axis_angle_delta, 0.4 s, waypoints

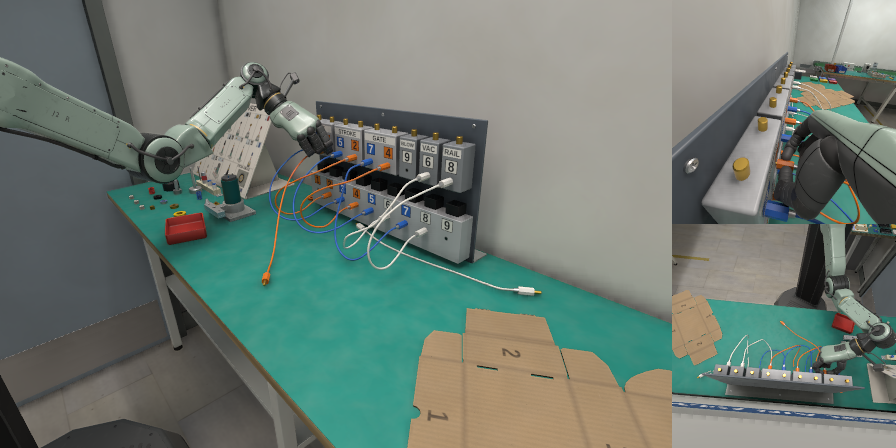R 715 344 930, 46 14 -87, 29 -96 0, 0, tips 19 42 128, 25 68 131, 8 54 76, -14 52 67. Base. Camera 516 -690 1194, 19 89 -41, 97 -23 -5

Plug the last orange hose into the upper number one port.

position: 0.8 0.4 -0.1; rotation: -0.69 0.48 0.55 0.1; gripper: 0.0; thumb: 0.6 1.8 -0.9; index: 0.3 -1.9 -1.2; middle: 0.0 0.0 0.0; ring: 0.0 0.0 0.0
base: 0.0 0.0 0.0
